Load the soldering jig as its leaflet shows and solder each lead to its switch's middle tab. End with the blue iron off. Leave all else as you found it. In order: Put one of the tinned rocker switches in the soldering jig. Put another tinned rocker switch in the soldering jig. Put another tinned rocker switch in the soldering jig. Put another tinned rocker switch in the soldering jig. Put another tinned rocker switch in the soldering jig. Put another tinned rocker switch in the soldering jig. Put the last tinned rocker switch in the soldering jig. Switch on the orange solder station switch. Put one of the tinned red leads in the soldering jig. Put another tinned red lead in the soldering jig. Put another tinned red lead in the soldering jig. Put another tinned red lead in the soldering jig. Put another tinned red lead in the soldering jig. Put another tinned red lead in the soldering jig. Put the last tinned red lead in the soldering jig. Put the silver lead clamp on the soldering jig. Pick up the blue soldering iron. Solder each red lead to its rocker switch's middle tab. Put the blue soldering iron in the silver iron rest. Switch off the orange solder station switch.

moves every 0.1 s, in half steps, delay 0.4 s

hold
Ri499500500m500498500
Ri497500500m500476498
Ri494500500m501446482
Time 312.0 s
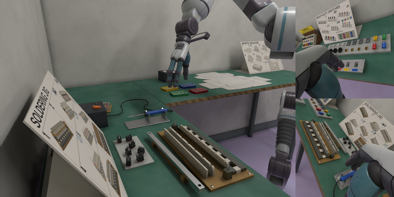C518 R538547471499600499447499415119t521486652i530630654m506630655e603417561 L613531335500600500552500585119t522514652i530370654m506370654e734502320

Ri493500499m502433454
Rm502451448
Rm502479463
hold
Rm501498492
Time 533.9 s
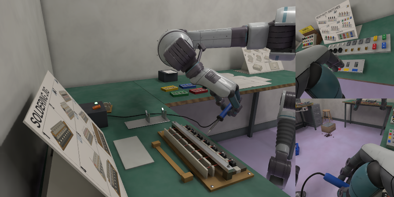C518 R570559413540587529556502417011t522541653i534572655m509573654e541507528 L613530335500600500552500585119t522514652i530370654m506370654e733502320

R494500511
R496500511
R496500511
hold
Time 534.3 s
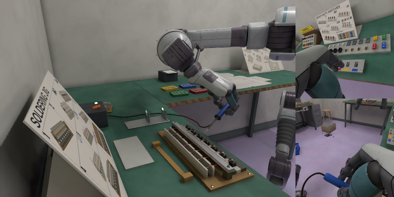C518 R569559416540587529555502417011t522541653i534572655m509573654e542507530 L613531335500600500552500585119t522514652i530370654m506370654e733502320

R498500502
hold
hold
R496506499
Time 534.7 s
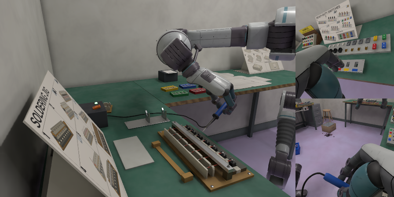C518 R568559418540587529555502417011t522541653i534572655m509573654e542507533 L613531335500600500552500585119t522514652i530370654m506370654e733502320

R494512499
R494514499
R493512497
R496508499
R496504501
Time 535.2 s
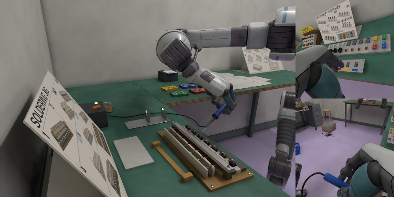C518 R568560418540587529555502417011t522541653i534572655m509573654e542507533 L613531335500600500552500585119t522514652i530370654m506370654e733502320

R497502505498500500500
R497500505
R499500504
R499500504
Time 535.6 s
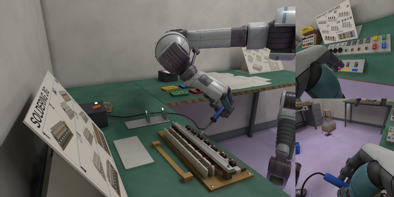C518 R567562418540587530556502417011t522541653i534572655m509573654e542507532 L613531335500600500552500585119t522514652i530370654m506370654e733502320

hold
hold
hold
hold
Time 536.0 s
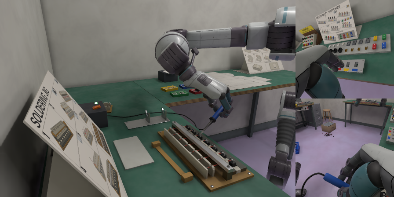C518 R566563419540587529556502417011t522541653i534572655m509573654e542507533 L613530335500600500552500585119t522514652i530370654m506370654e733502320

hold
hold
hold
hold
R498500502
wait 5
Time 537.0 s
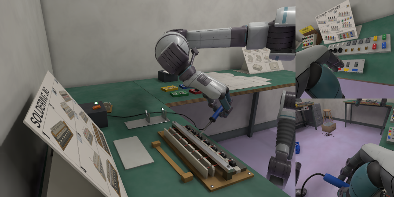C518 R566563419540587529556502417011t522541653i534572655m509573654e543507533 L613531335500600500552500585119t522514652i530370654m506370654e733502320

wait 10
R500498502
hold
hold
hold
R503496497
R507490494
R508484498
R507484505
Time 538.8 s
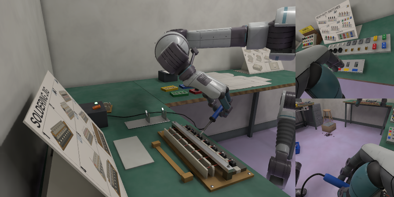C518 R566562420540587529556502417011t522541653i534571655m509573654e543507534 L613531335500600500552500585119t522514652i530370654m506370654e733502320

R502488510
R499494513
R495498513
R495500513
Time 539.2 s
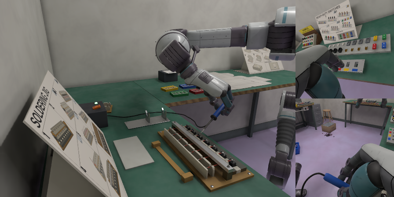C518 R567560419540587529556502417011t522541653i534572655m509573654e543507534 L613531335500600500552500585119t522514652i530370654m506370654e733502320

R495500513
R497500513
R496500511
R494502511
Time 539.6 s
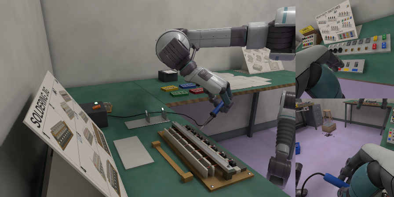C518 R567559422540587529555502417011t522541653i534572655m509573654e544506537 L613531335500600500552500585119t522514652i530370654m506370654e733502320

R494502511
R495502513
R497500513
R496500511
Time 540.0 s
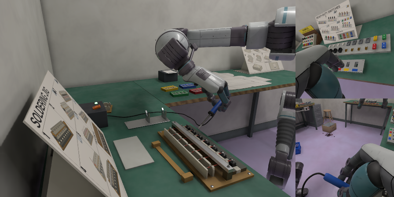C518 R566559424540587529556502417011t522541653i534572655m509573654e544506538 L613531335500600500552500585119t522514652i530370654m506370654e733502320

hold
Rt505532487i496483493m499488494
hold
hold
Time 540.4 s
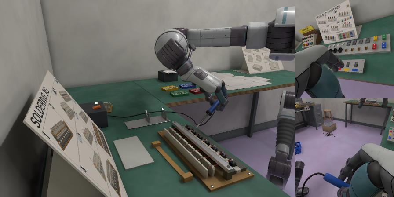C518 R565559427540587529555502417011t522541653i534572655m509573654e545505541 L613531335500600500552500585119t522514652i530370654m506370654e733502320

hold
R498506498
R493510497502500500500
R493514495
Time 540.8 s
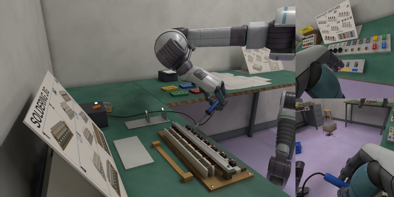C518 R565559428540587529556502417011t522541653i533572655m509573654e545505541 L613531335500600500552500585119t522514652i530370654m506370654e733502320

R493512497
R496508499
R498504500
R499502504
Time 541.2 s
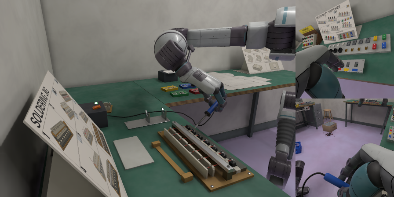C518 R564561427540587529556502417011t522541653i533572655m509573654e545506540 L613530335500600500552500585119t522514652i530370654m506370654e733502320

R497500507
R497500505
R499500504
hold
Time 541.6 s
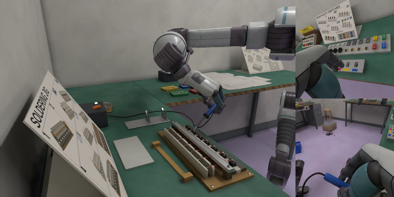C518 R563563427540587529556502417011t522541653i533572655m509573654e545506540 L613530335500600500552500585119t522514652i530370654m506370654e733502320

R498500502
hold
hold
hold
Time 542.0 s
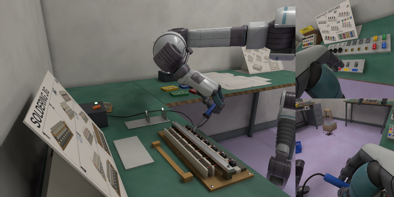C518 R563563428540587529556502417011t521541653i533572655m509574654e545506541 L613531335500600500552500585119t522514652i530370654m506370654e733502320

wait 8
R500500502
hold
hold
hold
hold
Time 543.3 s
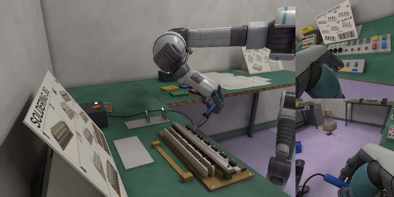C518 R562563428540587529556502417011t521541653i533572655m509574654e545506541 L613531335500600500552500585119t522514652i530370654m506370654e733502320

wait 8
R498500502
hold
hold
hold
hold
R500498500
R505494497
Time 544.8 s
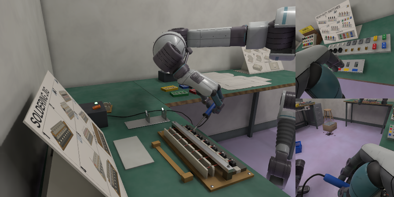C518 R562563429540587529556502417011t521541653i533572655m509574654e545506541 L613531335500600500552500585119t522514652i530370654m506370654e733502320

R509490494
R509484494
R507482496
R509488494
R508494490
R506496489
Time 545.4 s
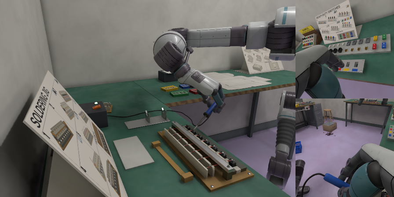C518 R563562428540587530556502417011t521541653i533572655m509574654e545506541 L613531335500600500552500585119t522514652i530370654m506370654e733502320

R506498489
R506500489
R506502489
R503502487
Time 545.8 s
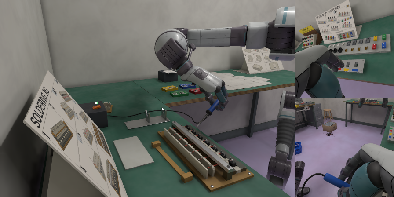C518 R565559427540587530556502417011t521541653i533572655m509574654e545506540 L613530335500600500552500585119t522514652i530370654m506370654e733502320

R503500487
R506500489
R506502489
R506502489
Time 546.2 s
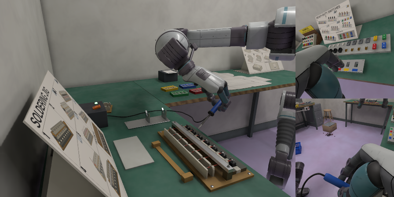C518 R566559424540587530556502417011t521541653i533572655m509574654e544506538 L613531335500600500552500585119t522514652i530370654m506370654e733502320

R503500487
R504500489
R504502489
hold
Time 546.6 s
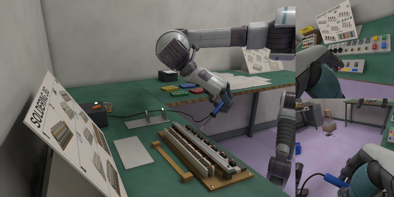C518 R567559421540587530556502417011t521541653i533572655m509574654e543507535 L613530335500600500552500585119t522514652i530370654m506370654e733502320

hold
hold
R496504501
R492508500
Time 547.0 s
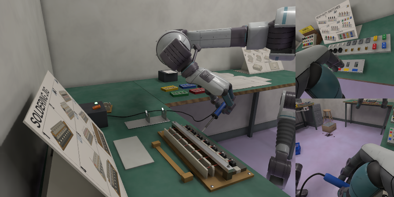C518 R568560419540587530556502417011t521541653i533572655m509574654e542508533 L613531335500600500552500585119t522514652i530370654m506370654e733502320

R491512498
R493512497
R496508499e500496500
R498504500e500494502
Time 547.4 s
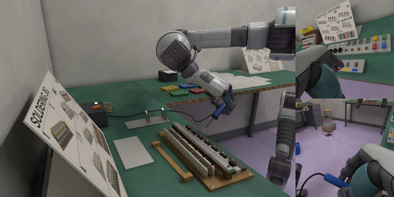C518 R568560419540587529556502417011t521541653i533572655m509574654e543508533 L613530335500600500552500585119t522514652i530370654m506370654e733502320

R498502502e501496504
R497502505e501500506
R495500505e501500506
R497500505e501498506
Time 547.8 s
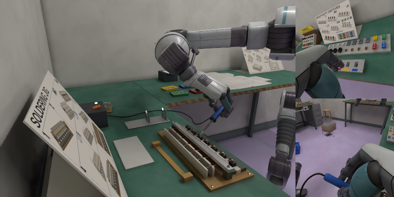C518 R566562419541587529556502417011t521541653i533572655m509574654e542508533 L613530335500600500552500585119t522514652i530370654m506370654e734502320

hold
R500498502
hold
hold
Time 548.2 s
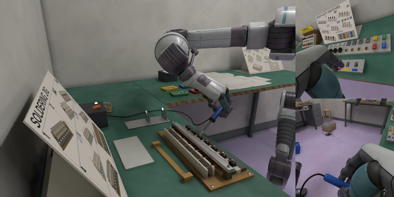C518 R566563420540587529556502417011t521541653i533572655m509574654e543507533 L613531335500600500552500585119t522514652i530370654m506370654e734502320

hold
R498500500
hold
hold
hold
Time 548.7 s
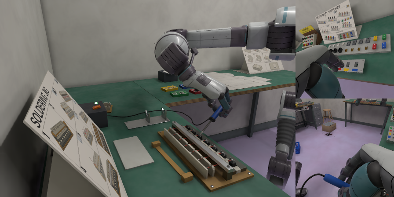C518 R566563420540587529556502417011t521541653i533572655m509574654e543507534 L613531335500600500552500585119t522514652i530370654m506370654e733502320

hold
R498500500
hold
R500500500500502500500
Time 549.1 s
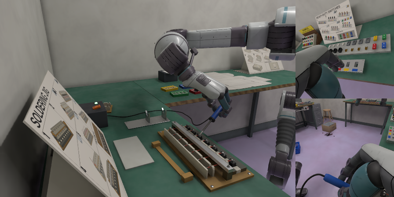C518 R565563420540587529556502417011t521541653i533572655m509574654e543507534 L613531335500600500552500585119t522514652i530370654m506370654e733502320

hold
hold
hold
R498500500
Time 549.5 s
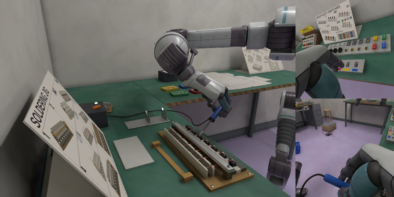C518 R565563420540587529556502417011t521541653i533572655m509574654e543507534 L613531335500600500552500585119t522514652i530370654m506370654e733502320

hold
hold
hold
hold
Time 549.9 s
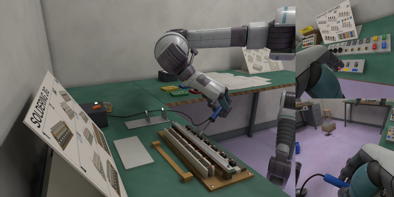C518 R565563420541587529555502417011t521541653i533572655m509574654e543507534 L613531335500600500552500585119t522514652i530370654m506370654e733502320

hold
Rt507531487
hold
hold
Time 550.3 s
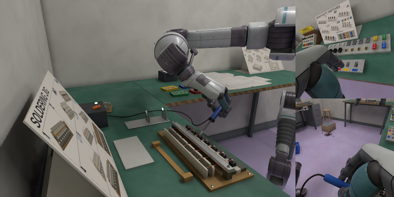C518 R565563420541587529555502417011t521541653i533572655m509574654e543507534 L613531335500600500552500585119t522514652i530370654m506370654e733502320

hold
hold
hold
hold
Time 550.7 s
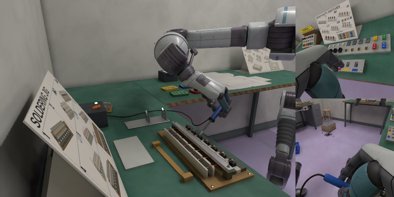C518 R565563420541587529555502417011t521541652i533572655m509574654e543507534 L613531335500600500552500585119t522514652i530370654m506370654e733502320

hold
hold
hold
hold
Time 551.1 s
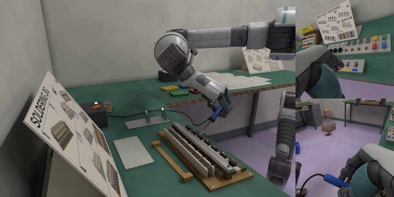C518 R565563420541587529555502417011t521541652i533572655m509574654e543507534 L613531335500600500552500585119t522514652i530370654m506370654e733502320

hold
hold
R503494497
R507488496
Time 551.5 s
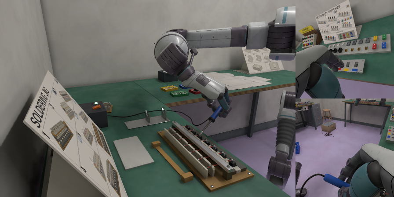C518 R565563420541587529555502417011t521541652i533572655m509574654e543507534 L613531335500600500552500585119t522514652i530370654m506370654e733502320

R510484500
R509484504
R503486512
R498492519
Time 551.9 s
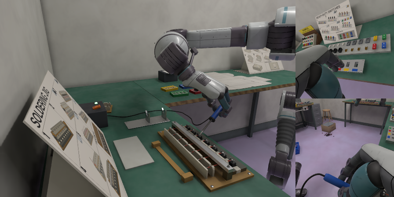C518 R566562420541587529555502417011t521541652i533572655m509574654e543507534 L613531335500600500552500585119t522514652i530370654m506370654e733502320

R493496524
R491500524
R490500522
R490502522
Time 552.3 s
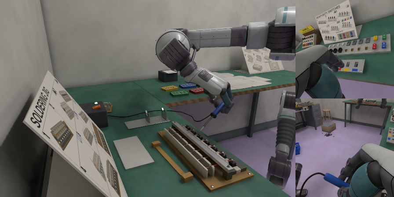C518 R567559422540587529555502417011t522541652i533572655m509574654e543506536 L613531335500600500552500585119t522514652i530370654m506370654e733502320

R490502522
R491502524
R491500524
R490500522
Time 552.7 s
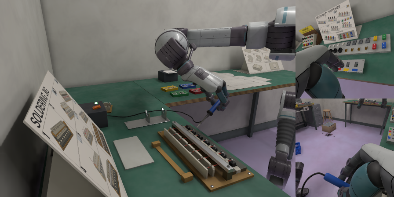C518 R565559426541587529555502416011t522541652i533572655m509574654e545506539 L613531335500600500552500585119t522514652i530370654m506370654e733502320

R490500522500498500500
R490502522
R492502522
R494500520
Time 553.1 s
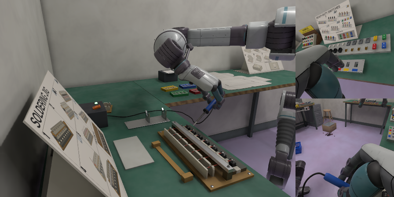C518 R563559431541587529555502416011t522541652i533572655m509574654e547505544 L613531335500600500552500585119t522514652i530370654m506370654e734502320

R494500511
hold
R500500500
hold
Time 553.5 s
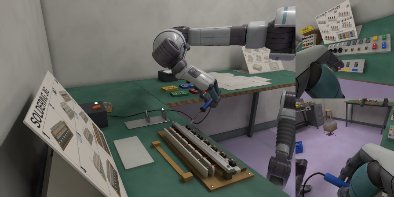C518 R561560436540587529556502417011t522541652i533572655m509574654e548504547 L613531335500600500552500585119t522514652i530370654m506370654e734502320

hold
R498504498
R495510495
R494514493
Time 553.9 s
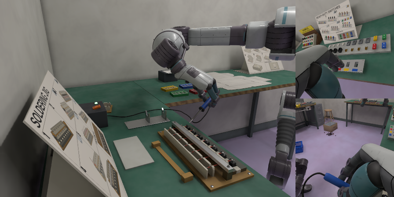C518 R561560437540587529556502417011t522541652i533572655m509574654e549503548 L613531335500600500552500585119t522514652i530370654m506370654e733502320

R495512495
R496508499
R496504501
R497502503
R497500505
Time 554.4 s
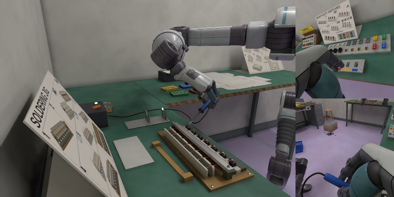C518 R560561436540587529556502417011t522541652i533572655m509574654e548504547 L613531335500600500552500585119t522514652i530370654m506370654e733502320

R499500506
R499500504
hold
hold
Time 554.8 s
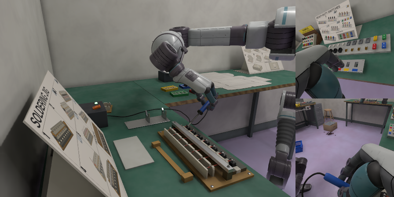C518 R559563436540587529556502417011t522541652i533572655m509574654e548504547 L613530335500600500552500585119t522514652i530370654m506370654e733502320

hold
hold
R500498502
hold
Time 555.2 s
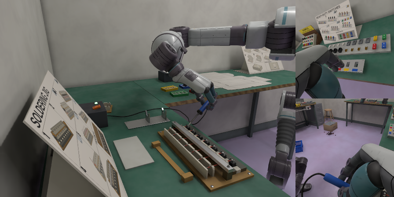C518 R559563437540587529556502417011t522541652i533572655m509574654e548504548 L613530335500600500552500585119t522514652i530370654m506370654e733502320

hold
R500500500500502500500
hold
hold
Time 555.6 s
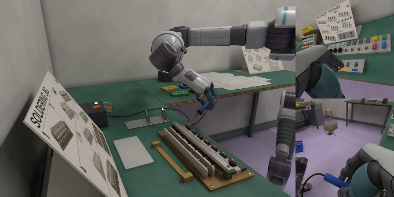C518 R559563437540587529556502417011t522541652i533572655m509574654e548504548 L613531335500600500552500585119t522514652i530370654m506370654e733502320

hold
hold
R498500502
hold
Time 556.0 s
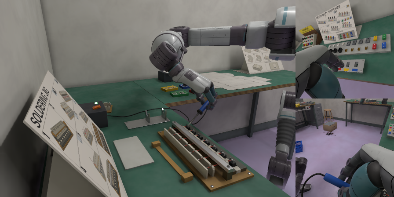C518 R559563437541587529555502417011t522541652i533572655m509574654e549504548 L613531335500600500552500585119t522514652i530370654m506370654e733502320

hold
R500500500
hold
hold
hold
